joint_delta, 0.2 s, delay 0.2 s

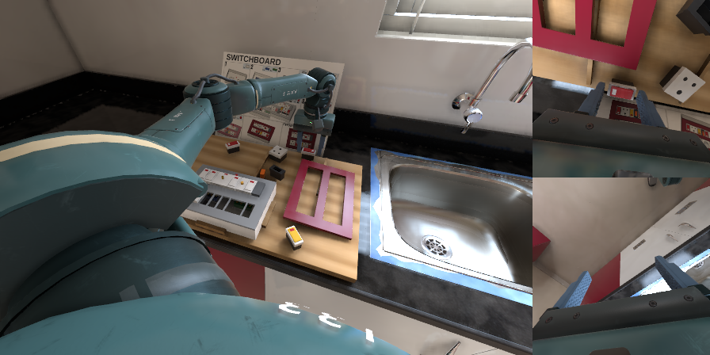R joints 116 2 84 76 66 100 99, 390 -546 301, 0 0 -100, 0 100 0, 110. L joints 81 46 -83 59 -96 88 -138, 575 387 56, 0 0 -100, -48 88 0, 55. Torso joints 386. Base. Head 47 43. Camera 86 61 469, 49 54 -69, 74 -68 0

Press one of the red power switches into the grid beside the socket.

L498500500499500498499478 B500500500 E499500
